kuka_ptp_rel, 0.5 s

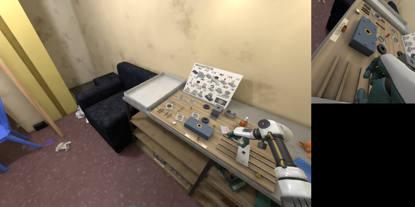R joints 22 42 73 68 -76 -53, 490 -460 60, 0 0 -100, 76 65 0, 13, tips 17 26 106, 18 65 107, 6 43 73, -10 40 65, -21 39 59. Torso joints 442. Base. Head 2 39. Camera 77 -3 696, 77 3 -64, 3 -100 0

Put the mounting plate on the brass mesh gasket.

PTP_REL {A1 5.76, A2 2.48, A3 -14.10, A4 5.01, A5 -8.94, A6 -21.48}
GRIP(12.1)
SET_thumb({thumb_x -0.9, thumb_y -0.1, thumb_z 0.5})
SET_index({index_x 0.1, index_y -0.4, index_z -0.3})
SET_middle({middle_x 0.0, middle_y 0.5, middle_z 0.3})
SET_little({little_x -0.1, little_y 0.0, little_z -0.4})
